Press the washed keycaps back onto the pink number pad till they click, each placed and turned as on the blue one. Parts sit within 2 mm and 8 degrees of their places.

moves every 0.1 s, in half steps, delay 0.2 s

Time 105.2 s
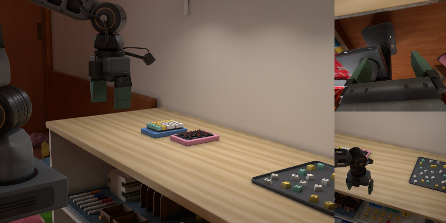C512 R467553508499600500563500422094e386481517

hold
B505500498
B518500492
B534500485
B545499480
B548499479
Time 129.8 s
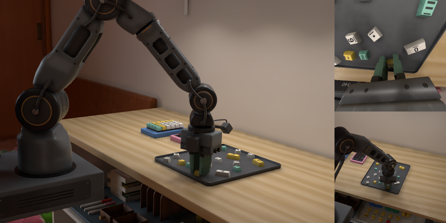C512 R522602530499600500580501440017e462492530

R502452515500508500500
R501456541500524500500
R501464576500544500500
R502468608500562500500
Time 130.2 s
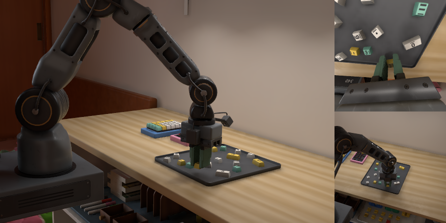C512 R522596531499600500579501438016e459490530

R501478626500570500500
R501490630500574500500
R502498632502576499500
R503500633502576499500
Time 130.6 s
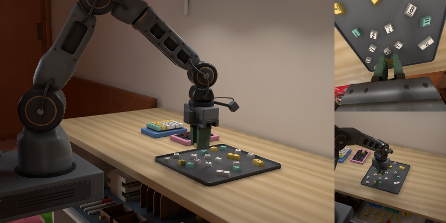C512 R523589553500600499546500411016e456489538

R501502634503576501500
R501502634503578501500
R502502632501578502500
R502500632500576500500
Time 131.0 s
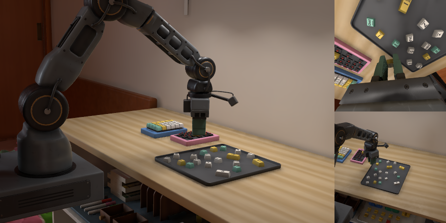C512 R524588585500600499484499401016e461495553

R502504627502572499500
R501506611502564499500
R503514587503552501500
R502524562503536501500
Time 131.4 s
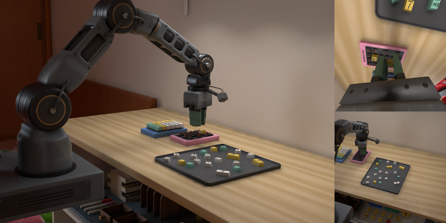C512 R524588610500600499439499421016e464502563

R500522535500520500500
R501510513500508500500
hold
hold
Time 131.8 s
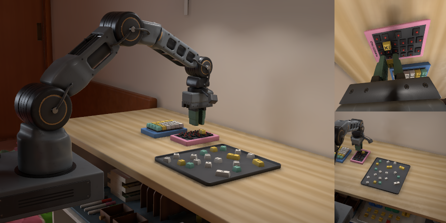C512 R525592624499600499419499441016e467510571

hold
hold
R500510500
R500518500
